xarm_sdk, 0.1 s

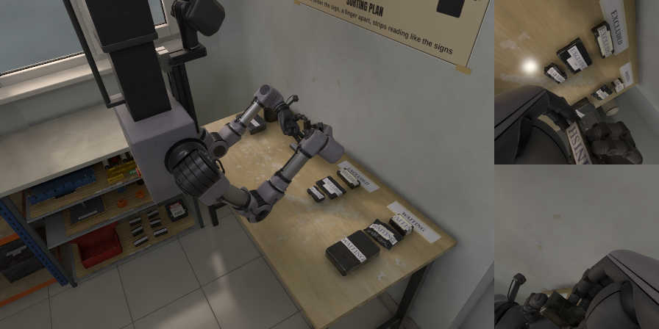R 562 -7 259, -21 93 -30, 97 17 -16, 23, tips 15 27 125, 22 65 125, 5 66 125, -12 43 56, -28 40 51. L 557 7 256, 4 -94 33, 10 34 94, 71, tips 15 -6 125, 25 -92 125, 5 -92 125, -11 -40 60, -27 -38 55. Base. Camera -115 -904 1075, 30 69 -66, 88 -47 -9
right.set_servo_cartesian([561.5, -7.0, 259.2, -151.8, -70.1, 73.1])
right.set_gripper_position(204)
right.move_thumb(14.9, 27.4, 124.6)
right.move_index(22.1, 65.3, 125.1)
right.move_middle(5.0, 65.6, 124.8)
right.move_ring(-11.8, 43.1, 55.7)
right.move_little(-27.8, 40.4, 51.0)
left.set_servo_cartesian([557.2, 7.1, 255.7, 70.5, 6.0, 0.3])
left.set_gripper_position(628)
left.move_thumb(15.1, -6.3, 124.7)
left.move_index(24.6, -92.3, 125.5)
left.move_middle(5.0, -92.1, 125.3)
left.move_ring(-11.5, -40.4, 60.1)
left.move_little(-27.1, -37.5, 54.6)
base.move(0.0, 0.0, 0.0)

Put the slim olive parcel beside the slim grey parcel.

right.set_servo_cartesian([561.5, -7.0, 259.3, -151.8, -70.1, 73.1])
right.set_gripper_position(74)
right.move_thumb(16.5, 39.6, 121.9)
right.move_index(21.2, 58.9, 123.6)
right.move_middle(5.0, 58.9, 122.0)
right.move_ring(-11.7, 43.2, 55.7)
right.move_little(-27.6, 40.5, 51.1)
left.set_servo_cartesian([557.2, 7.0, 255.8, 70.5, 6.0, 0.3])
left.set_gripper_position(499)
left.move_thumb(16.2, -20.7, 124.4)
left.move_index(24.7, -85.9, 125.9)
left.move_middle(5.0, -83.7, 124.6)
left.move_ring(-11.5, -41.4, 57.8)
left.move_little(-27.2, -38.8, 51.8)
